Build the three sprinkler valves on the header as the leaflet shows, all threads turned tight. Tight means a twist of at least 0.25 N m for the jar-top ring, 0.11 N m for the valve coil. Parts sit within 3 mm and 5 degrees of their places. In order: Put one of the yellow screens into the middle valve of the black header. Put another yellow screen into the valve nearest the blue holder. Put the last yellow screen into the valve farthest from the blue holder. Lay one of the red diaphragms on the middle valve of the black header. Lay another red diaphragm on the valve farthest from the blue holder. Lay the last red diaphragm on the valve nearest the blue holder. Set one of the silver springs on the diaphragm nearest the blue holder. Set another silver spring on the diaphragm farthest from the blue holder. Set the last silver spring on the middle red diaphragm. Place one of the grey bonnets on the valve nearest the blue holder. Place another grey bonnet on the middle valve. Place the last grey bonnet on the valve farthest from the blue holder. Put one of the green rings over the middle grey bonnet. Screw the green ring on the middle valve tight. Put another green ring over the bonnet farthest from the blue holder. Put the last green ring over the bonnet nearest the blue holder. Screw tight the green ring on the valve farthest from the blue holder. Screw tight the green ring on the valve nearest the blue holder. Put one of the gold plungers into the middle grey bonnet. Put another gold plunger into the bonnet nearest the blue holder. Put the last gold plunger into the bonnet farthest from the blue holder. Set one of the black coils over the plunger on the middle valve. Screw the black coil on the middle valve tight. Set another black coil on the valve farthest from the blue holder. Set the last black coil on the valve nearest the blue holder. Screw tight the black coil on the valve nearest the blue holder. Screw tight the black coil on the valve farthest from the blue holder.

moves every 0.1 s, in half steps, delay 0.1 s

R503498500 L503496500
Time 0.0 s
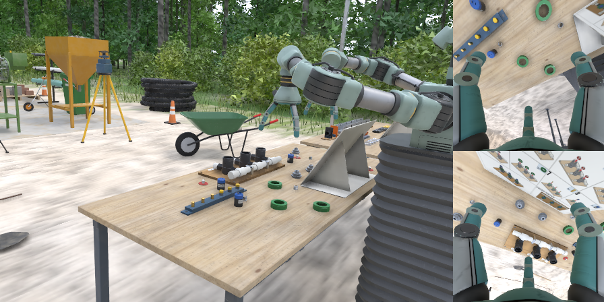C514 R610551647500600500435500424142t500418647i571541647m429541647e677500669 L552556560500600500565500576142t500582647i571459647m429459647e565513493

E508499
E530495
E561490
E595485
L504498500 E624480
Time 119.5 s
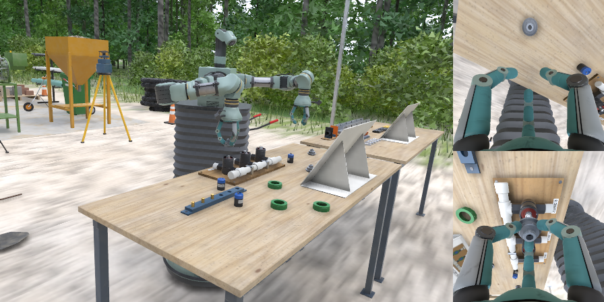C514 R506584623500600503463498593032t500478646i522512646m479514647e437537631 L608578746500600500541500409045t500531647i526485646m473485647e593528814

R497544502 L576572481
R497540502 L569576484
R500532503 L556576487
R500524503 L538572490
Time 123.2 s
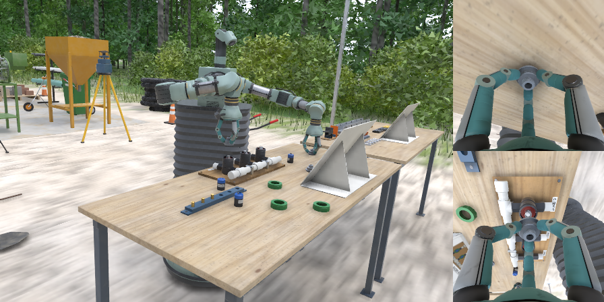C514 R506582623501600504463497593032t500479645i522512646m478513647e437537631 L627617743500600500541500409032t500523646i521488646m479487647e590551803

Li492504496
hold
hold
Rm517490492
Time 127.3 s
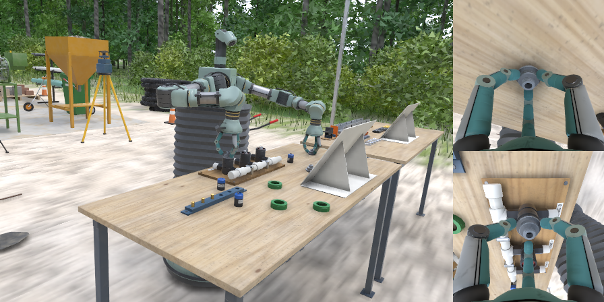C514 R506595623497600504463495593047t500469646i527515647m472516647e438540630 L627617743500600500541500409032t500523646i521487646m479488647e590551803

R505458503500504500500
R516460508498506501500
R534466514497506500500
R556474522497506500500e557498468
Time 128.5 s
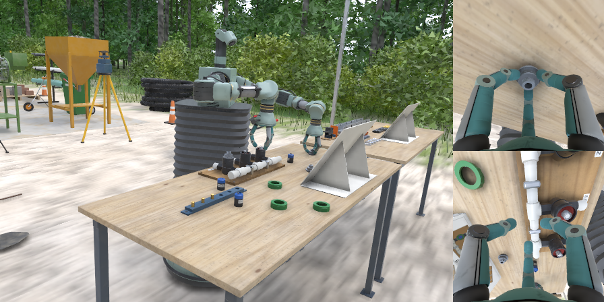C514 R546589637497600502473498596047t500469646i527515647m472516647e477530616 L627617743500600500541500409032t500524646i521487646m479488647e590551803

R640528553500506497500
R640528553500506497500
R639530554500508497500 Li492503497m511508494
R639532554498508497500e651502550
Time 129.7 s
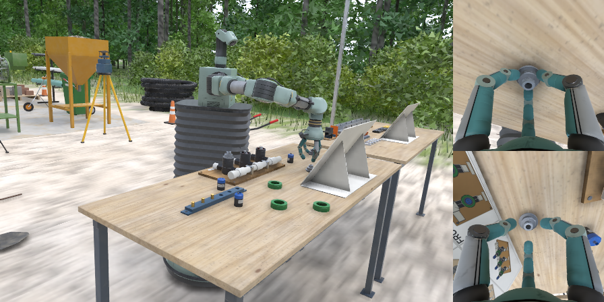C514 R604605657499600500484500599047t500469646i527515647m472516647e539528633 L627617743500600500541500409032t500523646i521487646m479487647e590551804

R505510503
hold
hold
hold
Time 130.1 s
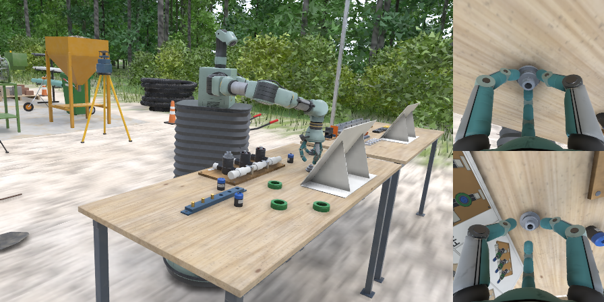C514 R605608657499600500486500599047t500469646i527515647m472516647e541530634 L627617743500600500541500409032t500523646i521487646m479487647e590551804

R497504505
R496512508
R496524508
R499530508
R499532506
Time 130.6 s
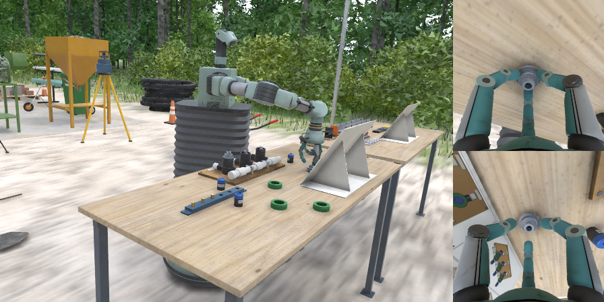C514 R605610658499600500486500599047t500469646i527515647m472516647e541531634 L627617743500600500541500409032t500523646i521487646m479487647e590551804

R498530504
R498522501
R498514501t500504500i496498500m504498500
Ri495498500m505497500
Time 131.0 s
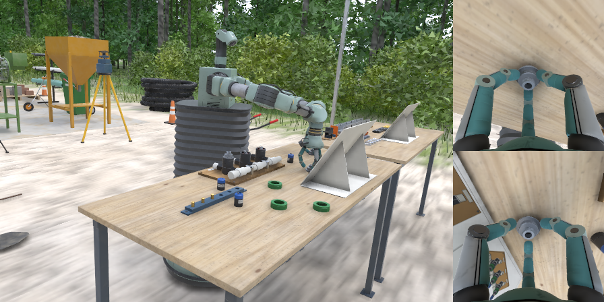C514 R605616658499600500486500599047t500469646i527515647m472516647e542535635 L627617743500600500541500409032t500523646i521487646m479487647e590551804

R498500504t500504500i495498500
Rt500504500i495497500m505497500
Rt500504500i497498500
Rt500503499i496497498m505497498
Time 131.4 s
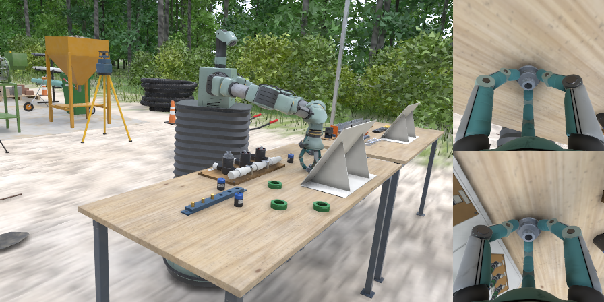C514 R605617658500600500486500599036t500474646i522513647m477513647e542535635 L627617743500600500541500409032t500523646i521487646m479487647e590551804

Rt500507497i490494495m510495495
Rt500511495i484491492m515491492
Rt500512495m516491492
R498496501i484492492
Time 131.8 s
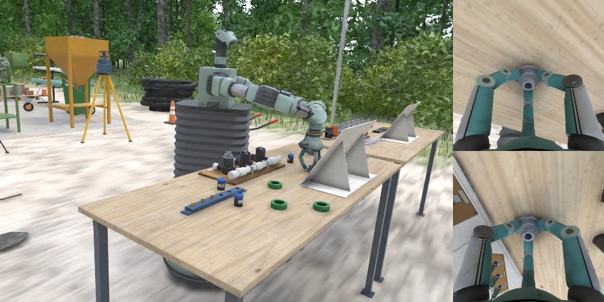C514 R605617658500600500486500599032t500476646i521511646m479512646e542535635 L627617743500600500541500409032t500523646i521487646m479487647e590551804

hold
Ri483491492
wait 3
R497488502
R496480501
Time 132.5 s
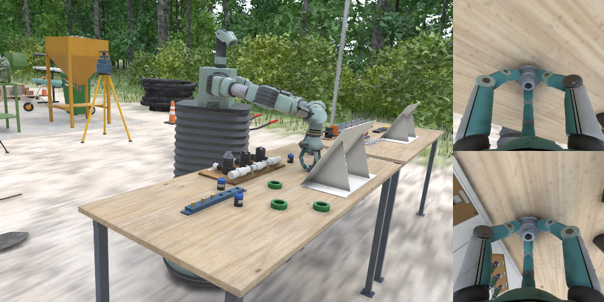C514 R605617658500600500486500599032t500476645i521512646m479512646e542535635 L627617743500600500541500409032t500523646i521487646m479487647e590551804

R487468500
R473460498
R449450497
R425444492
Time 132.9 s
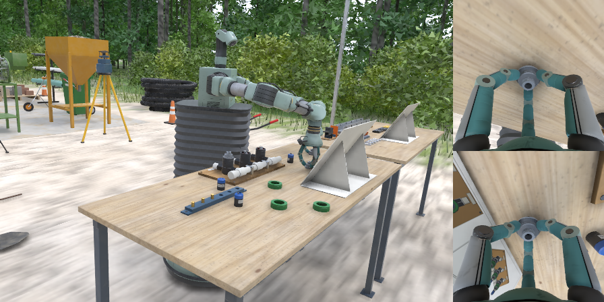C514 R603612658500600500486500599032t500476645i521512646m479512646e540533634 L627617743500600500541500409032t500523646i521487646m479487647e590551804

R400438489
R383438487
R368436484 Lm513509493
R360438483
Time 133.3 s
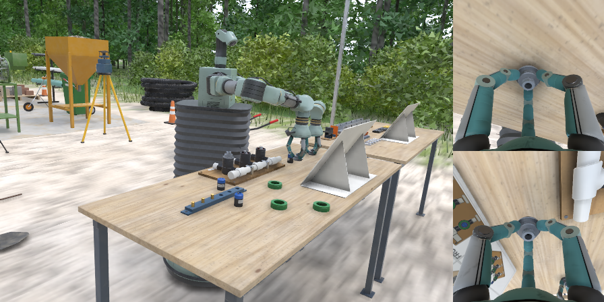C514 R586602656500600500486500599032t500476645i521512646m479512646e526528625 L627617743500600500541500409032t500523646i521487646m479487647e590551804

R354440482
R352444483
R352448483
R355452484
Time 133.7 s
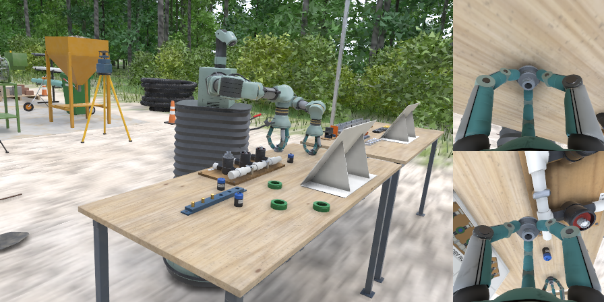C514 R561592652500600500486500599032t500476645i521512646m479512646e503526618 L627617743500600500541500409032t500523646i521487646m479487647e590551804

R361456484
R372460486
R389466488
R409472490
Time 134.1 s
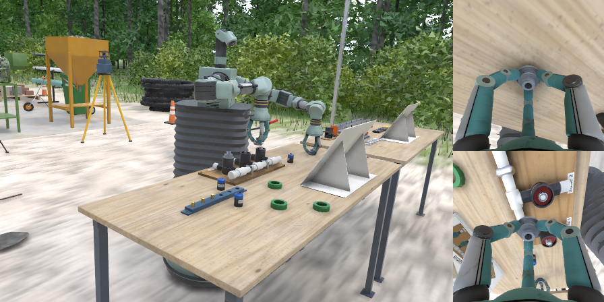C514 R535584649500600500486500599032t500476645i521512646m479512646e472531617 L627617743500600500541500409032t500523646i521487646m479487647e590551804

R437480494e441526513
R459484496e462520507
R479490499
hold
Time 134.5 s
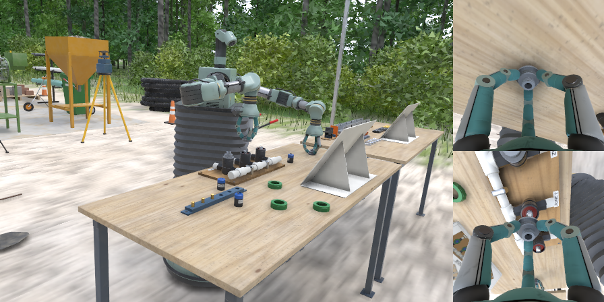C514 R526582648500600500486500599032t500476645i521512646m479512646e463535619 L627617743500600500541500409032t500523646i521487646m479487647e590551803

hold
hold
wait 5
R500506503502500499500
R501516504503500498500
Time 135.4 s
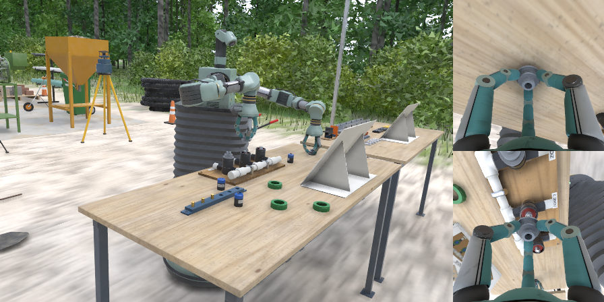C514 R525582648500600500486500599032t500476645i521512646m479512646e463535619 L627617743500600500541500409032t500523646i521487646m479487647e590551803

R499530506505500496500
R499538506
R498542504
R500544503
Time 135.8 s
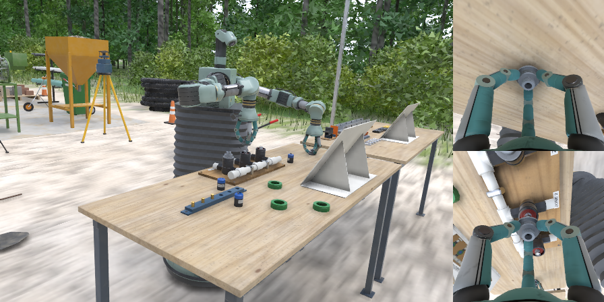C514 R526587649501600502486498599032t500476645i521512646m479512646e461536619 L627617743500600500541500409032t500523646i521487646m479487647e590551803

R497540502
R497534502
R497522502
R498512501
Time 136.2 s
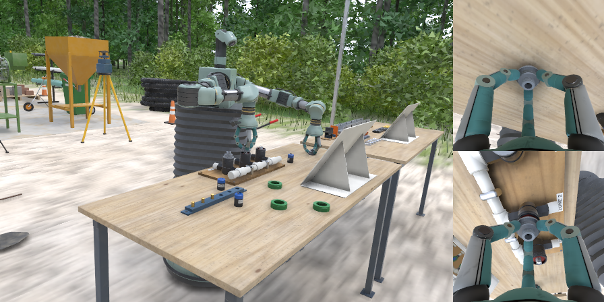C514 R526595649501600502486498599032t500476645i521512646m479512646e461536620 L627617743500600500541500409032t500523646i521487646m479487647e590551803

R500506503
R500504503
R500504503
R498504501
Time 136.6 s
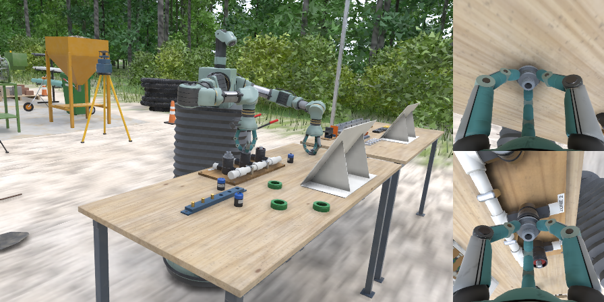C514 R526596649501600502486498599032t500476645i521512646m479512646e461537620 L627617743500600500541500409032t500523646i521487646m479487647e590551803

hold
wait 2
Lt499493497i492504497m514509493
hold
Rt500505498i492495496m508495496 L497492502
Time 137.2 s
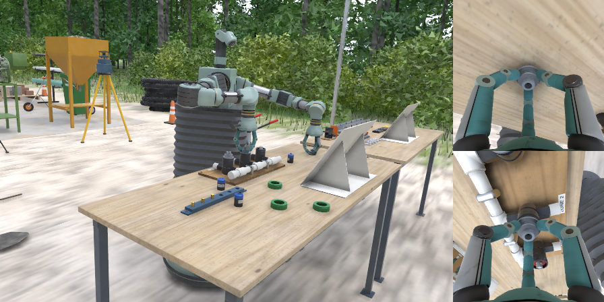C514 R526597649501600502486498599032t500476645i521512646m479512646e461537620 L627617743500600500541500409032t500523646i521487646m479487647e590551803

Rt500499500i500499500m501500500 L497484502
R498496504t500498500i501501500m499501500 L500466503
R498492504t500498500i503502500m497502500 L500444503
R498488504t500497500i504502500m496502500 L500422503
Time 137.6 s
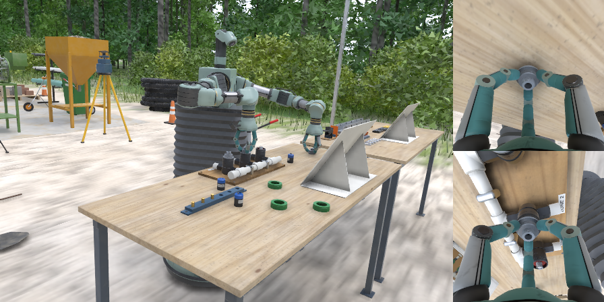C514 R526597649501600502486498599034t500474646i522512646m479512646e461537620 L627615743500600500541500409032t500523646i521487646m479487647e591550804

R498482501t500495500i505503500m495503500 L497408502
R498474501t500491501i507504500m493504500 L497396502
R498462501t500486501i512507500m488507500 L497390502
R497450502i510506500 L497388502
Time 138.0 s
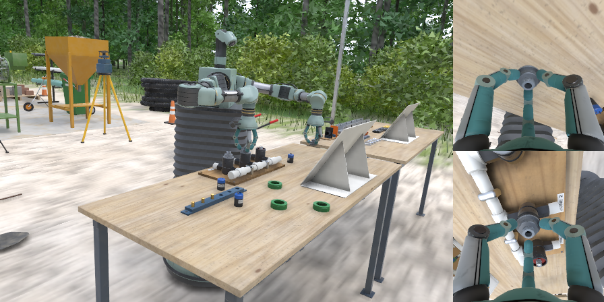C514 R526595649501600502486498599046t500469646i527515646m473515646e460536620 L627600743500600500541500409032t500523646i521487646m479487647e592540805

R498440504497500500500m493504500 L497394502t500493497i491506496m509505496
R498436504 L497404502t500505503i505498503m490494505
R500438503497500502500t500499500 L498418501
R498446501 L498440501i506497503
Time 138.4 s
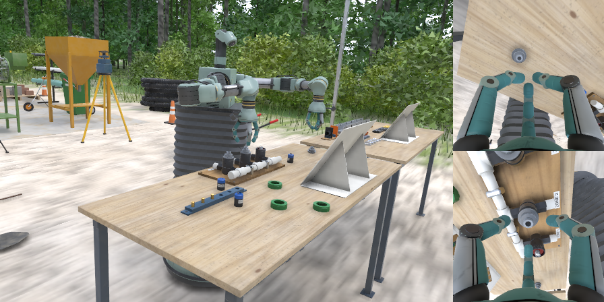C514 R526586649502600501486499599069t500458647i537521646m463521647e461535619 L627582744500600500541500409015t500517644i514492643m489494642e593528805

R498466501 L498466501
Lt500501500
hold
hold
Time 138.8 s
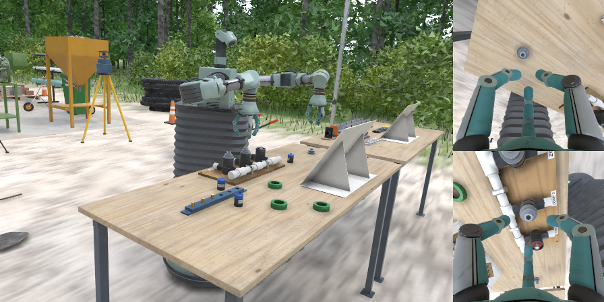C514 R526579649500600501486500599069t500457647i537521646m463521646e463534619 L627575743500600500541500409029t500523647i519489646m480488646e593522805

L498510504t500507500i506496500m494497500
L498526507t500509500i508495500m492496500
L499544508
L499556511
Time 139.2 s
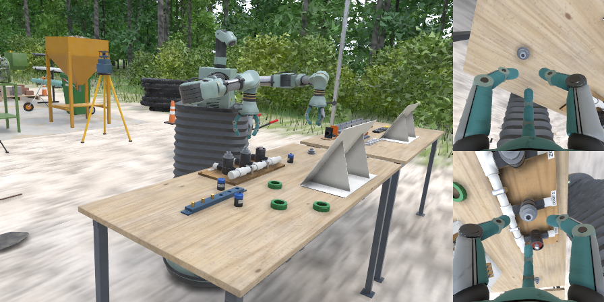C514 R526579649500600501486500599069t500457647i537521646m463521646e463534619 L627577744500600500541500409043t500530647i525485646m474486646e593523805

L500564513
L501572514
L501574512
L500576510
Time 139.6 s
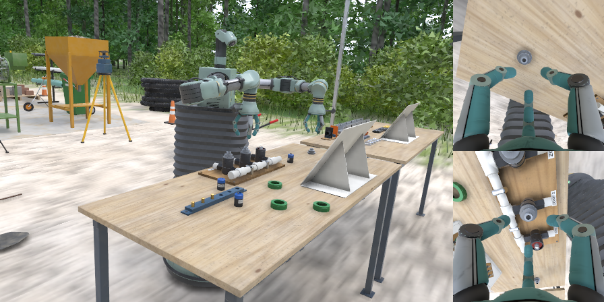C514 R526579649500600501486500599069t500457647i537521646m463521646e464534619 L628589745500600500541500409048t500532646i527484646m472484646e593531807

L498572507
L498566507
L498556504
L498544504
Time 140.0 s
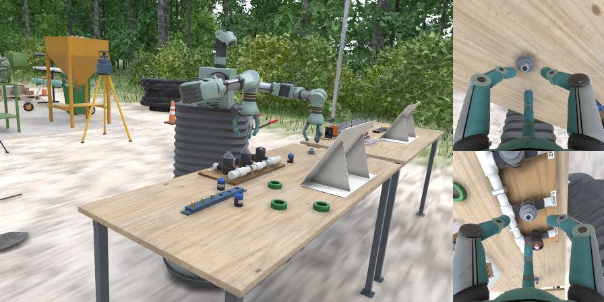C514 R526579649500600501486500599069t500457647i537521646m463521646e463534619 L628602746500600500541500409048t500532646i527484646m472484646e593539808

L498528501
L497514502
hold
hold
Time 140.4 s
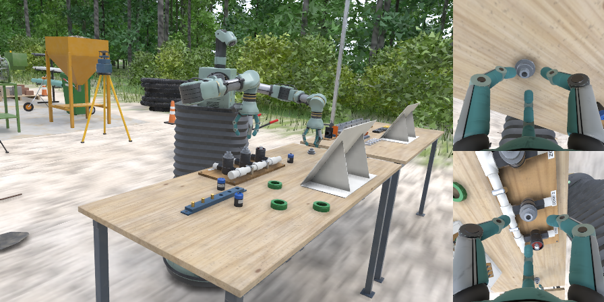C514 R526579649500600501486500599069t500457647i537521646m463521646e463534619 L628607746500600500541500409048t500532646i527484646m472484646e592543807

hold
L499506508
L500516513
L500528516
L497532512
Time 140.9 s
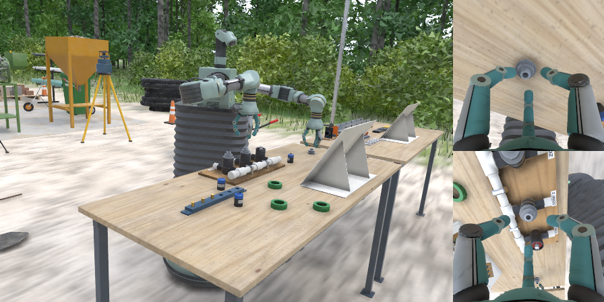C514 R526579649500600501486500599069t500457647i537521646m463521646e463534619 L628609747500600500541500409048t500532646i527484646m472484646e592544808

L497534510e493532501
L497530505
L498524504
L498514501
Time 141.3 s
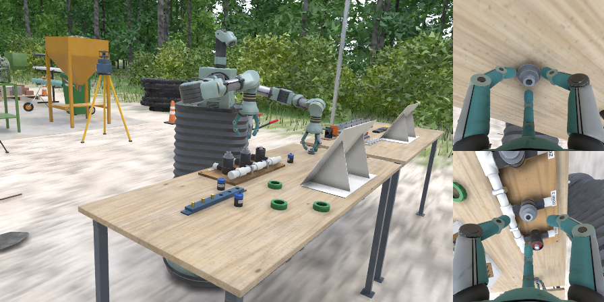C514 R526579649500600501486500599069t500457647i537521646m463521646e463534619 L628615749500600500541500409048t500532646i527484646m472484646e591549809

L498508501
hold
hold
Lt500496500i497502500m503501500
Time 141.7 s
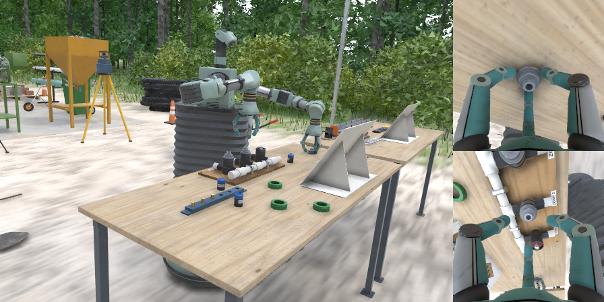C514 R526579649500600501486500599069t500457647i537521646m463521646e463534619 L628617749500600500541500409048t500532646i527484646m472484646e591550809

Lt500492500i494504500m506503500
Lt500496499i495503499m505503499
Lt500498500i498501500m502501500
Lt500496500i497502500m499500500
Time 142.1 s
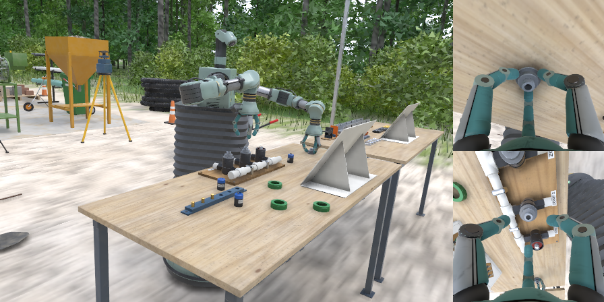C514 R526579649500600501486500599069t500457647i537521646m463521646e463534619 L628617749500600500541500409037t500526646i523487646m477487646e591550808

hold
Li497502500
Lt500496498i495503498m506503498
Lt500491496i489507495m513507495
Lt500488495i484509493m518510493
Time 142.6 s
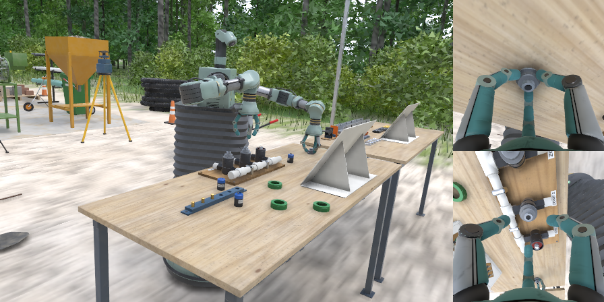C514 R526579649500600501486500599069t500457647i537521646m463521646e463534619 L628617749500600500541500409033t500522646i521488646m476487646e591550808

Li484509492
hold
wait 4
L498488501
L498476501
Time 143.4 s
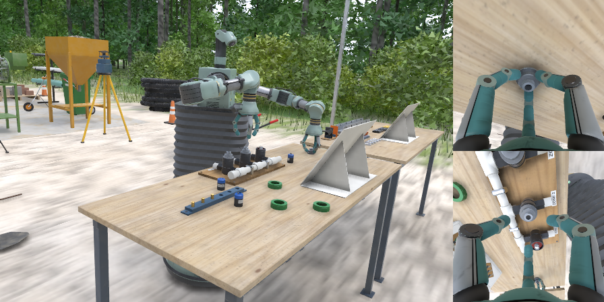C514 R526579649500600501486500599069t500457647i537521646m463521646e464534619 L628617749500600500541500409032t500522646i521489646m477487646e591550808

L498454501
L498434504t500494498i488505495m512506495
L498414504
L498400504
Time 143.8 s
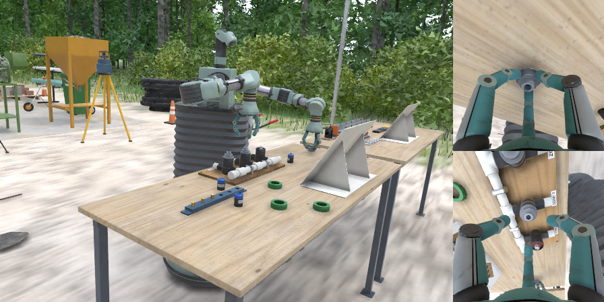C514 R526579649500600501486500599069t500457647i537521646m463521646e464534619 L628611748500600500541500409031t500521646i521489646m477487646e592546809

L497392502i488504495
L498388501
L498390501
L498396501
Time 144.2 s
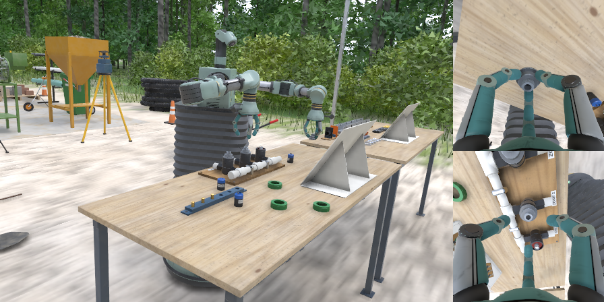C514 R526579649500600501486500599069t500457647i537521646m463521646e463534619 L628593749500600500541500409031t500521646i521489646m477487646e593534811

L497410502
L497426502
L498450504
L498472504e499492493
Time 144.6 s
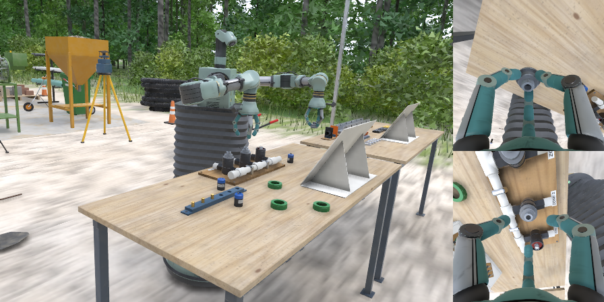C514 R526579649500600501486500599069t500457647i537521646m463521646e463534619 L628577749500600500541500409031t500521646i521489646m477487646e593523810

hold
hold
hold
hold
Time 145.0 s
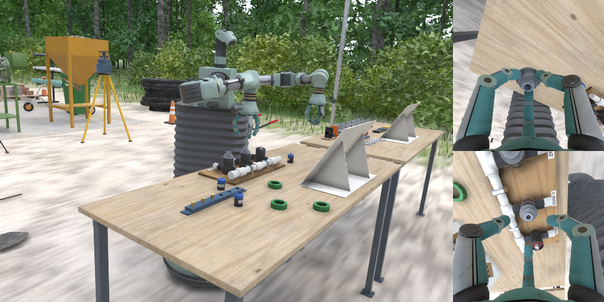C514 R526579649500600501486500599069t500457647i537521646m463521646e463533619 L628574749500600500541500409031t500521646i521489646m477487646e593522810

hold
L497496502i487503495m513506495 B499498501
B494493503
B488485507
B482477511
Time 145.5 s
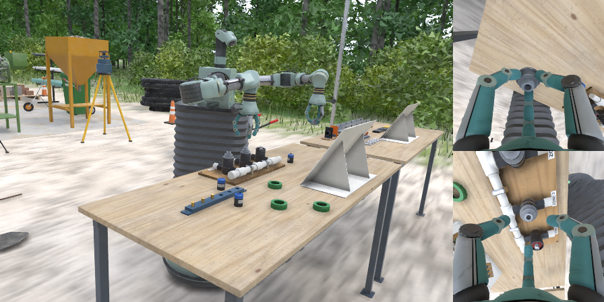C514 R526579649500600500486500599069t500457647i537521646m463521646e463534618 L628574749500600500541500409031t500521646i520489646m477487646e592522809

B476469515
B470463518
B466457521
L497498500 B463452523
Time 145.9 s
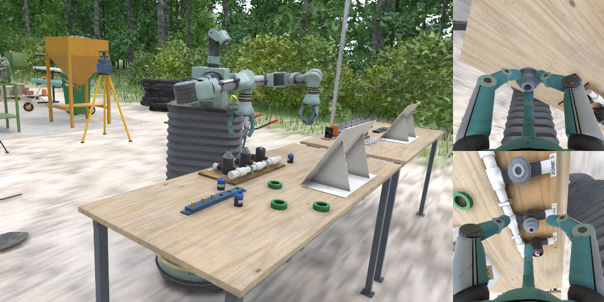C514 R519579640500600500482500598069t500457647i537521646m463521646e457534607 L617574744500600500545500411031t500521646i520489646m477487646e579522803

B460448524
B458445526
B456444527
B456444527
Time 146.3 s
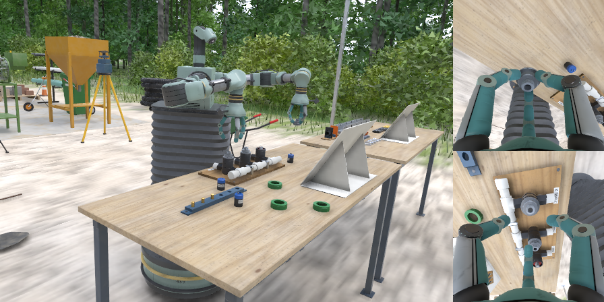C514 R508579623500600500475500597069t500457647i537521646m463521646e449534586 L598574734500600500551500414031t500521646i520489646m477487646e557522791

B457445526
B460447525
B462451523
B465456521
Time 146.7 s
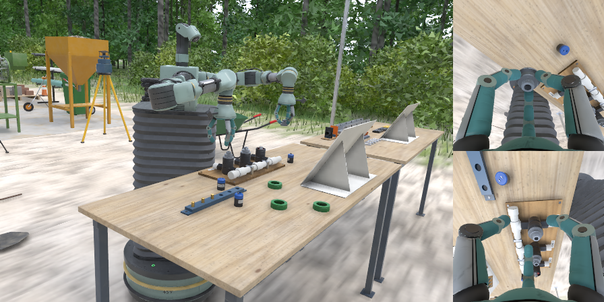C514 R498579605500600501468500595069t500457647i537521646m463521646e443533564 L579574722500600500558500418031t500521646i520489646m477487646e533522776

Lt500495498m514505494 B469461519
B475467516
B480474512
B486483508
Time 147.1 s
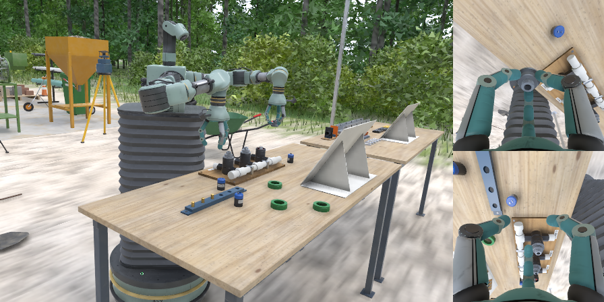C514 R491579591500600501462499593069t500457647i537521646m463521646e439533547 L566574713500600500562500422031t500521646i520489646m477487646e517522764

B492491505
hold
hold
Li486503494
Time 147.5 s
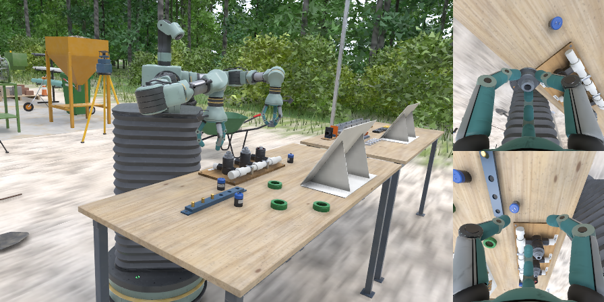C514 R490579587500600501461499592069t500457647i537521646m463521646e438533542 L562574710500600500564500423032t500521646i520489646m477487646e512522760

hold
hold
hold
hold
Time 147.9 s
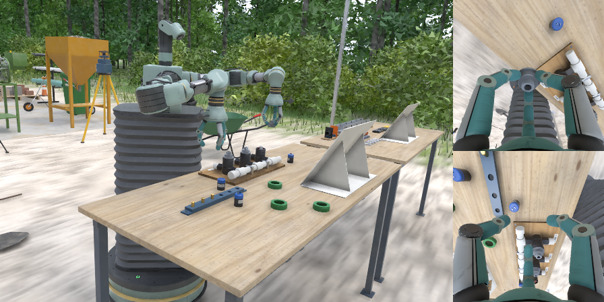C514 R490579587500600501461500592069t500457647i537521646m463521646e437534542 L562574710500600500564500423032t500521646i520488646m477487646e512522760

hold
hold
R507502495500484500500 L492500492
R518508486500466500500 L486504478
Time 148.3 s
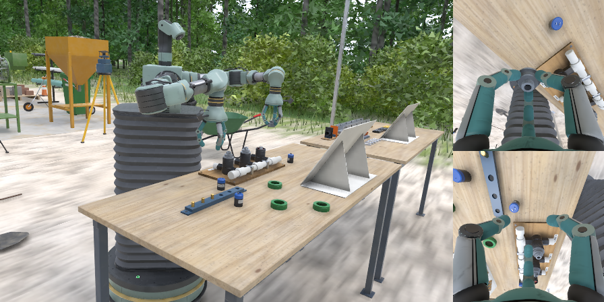C514 R490579587500600501461500592069t500457647i537521646m463521646e437533542 L562574710500600500564500423032t500521646i520488646m476487646e512522760

R536518472500444500500 L476508454
R553524460499430498500 L470512434
R573530447499420498500 L461514412
R588532437499418498500 L455516398
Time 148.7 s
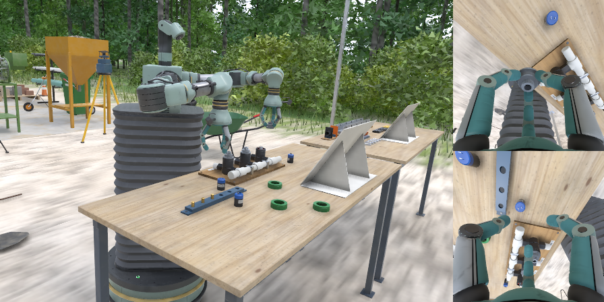C514 R495582583500600501437499578069t500457647i537521646m463521646e439532542 L559576704500600500564500423032t500521646i520488646m476487646e513523757

R600536429497416499500 L450516391
R607538424497416499500 L450516391t500496499i487505494m515506494
R613542422499416498500 L455514404
R614542420499416498500 L462512420
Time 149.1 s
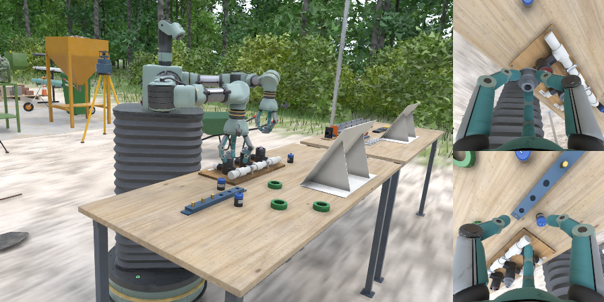C514 R512589571499600501407499538069t500457647i537521646m463521646e448530543 L552579685500600500564500423032t500521646i520488646m477487646e515526745

R614544420499416498500 L473508446e501518450
R611544423498416496500 L480506467
R600542429498416496500 L489504483
R589540439498416496500 L493500494
